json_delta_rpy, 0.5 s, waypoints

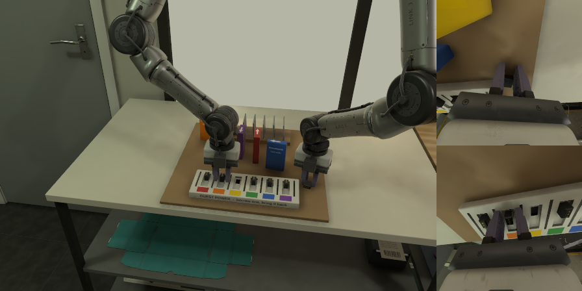R 187 -79 45, 0 0 -100, -42 91 0, 24. L 36 131 23, 0 0 -100, -14 99 0, 19. Base. Camera 888 405 692, -69 -49 -54, -57 82 -1

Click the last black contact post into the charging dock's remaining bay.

{"right": {"position": {"x": -0.2, "y": 0.2, "z": 13.2}, "rotation": {"roll": 0.4, "pitch": 0.4, "yaw": 0.3}, "grip": 0.32}, "left": {"position": {"x": 8.4, "y": -17.7, "z": 80.4}, "rotation": {"roll": -7.2, "pitch": -9.3, "yaw": -16.1}, "grip": 0.00}}
